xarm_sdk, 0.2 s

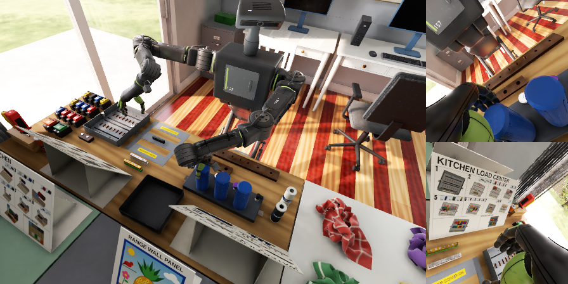R 431 -376 270, -1 -1 -100, 64 -77 0, 58, tips 15 11 124, 21 83 125, 4 84 125, -12 84 122, -27 86 109. L 489 15 165, 0 -1 -100, 100 3 0, 67, tips 15 -6 124, 21 -87 125, 3 -88 125, -13 -88 122, -27 -90 109. Base. Camera 965 262 891, -63 -28 -72, -45 89 5
right.set_servo_cartesian([431.4, -376.0, 270.0, 179.9, 0.5, 39.5])
right.set_gripper_position(512)
right.move_thumb(15.2, 10.6, 124.4)
right.move_index(21.0, 83.3, 125.1)
right.move_middle(4.1, 83.5, 125.4)
right.move_ring(-12.4, 83.9, 121.8)
right.move_little(-27.4, 85.6, 109.2)
left.set_servo_cartesian([489.3, 14.9, 164.9, -179.9, 0.4, 91.9])
left.set_gripper_position(590)
left.move_thumb(15.3, -5.7, 124.4)
left.move_index(21.1, -87.0, 125.3)
left.move_middle(3.4, -87.6, 125.2)
left.move_ring(-12.7, -87.7, 121.5)
left.move_little(-27.1, -90.0, 108.9)
base.move(0.0, 0.0, 0.0)

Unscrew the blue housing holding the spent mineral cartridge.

right.set_servo_cartesian([431.4, -376.0, 269.9, 179.9, 0.5, 39.5])
right.set_gripper_position(516)
right.move_thumb(15.3, 10.3, 124.4)
right.move_index(20.9, 84.0, 125.6)
right.move_ring(-12.5, 83.7, 121.8)
left.set_servo_cartesian([489.3, 14.9, 164.9, -179.9, 0.3, 92.0])
left.set_gripper_position(519)
left.move_thumb(15.3, -10.7, 124.4)
left.move_index(21.1, -82.0, 125.3)
left.move_middle(4.4, -82.6, 125.2)
left.move_ring(-12.7, -82.7, 121.5)
left.move_little(-27.1, -86.0, 108.9)
base.move(0.0, -0.2, 0.0)
